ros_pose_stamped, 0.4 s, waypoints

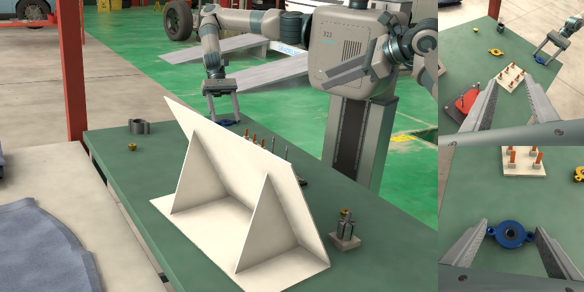R 387 -280 17, 36 65 -67, 87 -49 -1, 79. L 505 177 285, 11 -84 -53, -86 -34 37, 44. Camera 1553 751 564, -68 -62 -39, -69 73 5
right_pose: {position: {x: 0.3869, y: -0.2801, z: 0.0172}, orientation: {x: -0.791, y: -0.459, z: -0.349, w: 0.206}}
right_gripper: {position: 0.0795}
left_pose: {position: {x: 0.5055, y: 0.1766, z: 0.2854}, orientation: {x: 0.768, y: -0.416, z: 0.283, w: 0.396}}
left_gripper: {position: 0.0444}

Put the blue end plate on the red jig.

right_pose: {position: {x: 0.4107, y: -0.2743, z: 0.0377}, orientation: {x: -0.790, y: -0.459, z: -0.349, w: 0.206}}
right_gripper: {position: 0.0639}
left_pose: {position: {x: 0.5277, y: 0.1955, z: 0.2751}, orientation: {x: 0.789, y: -0.386, z: 0.307, w: 0.367}}
left_gripper: {position: 0.0445}
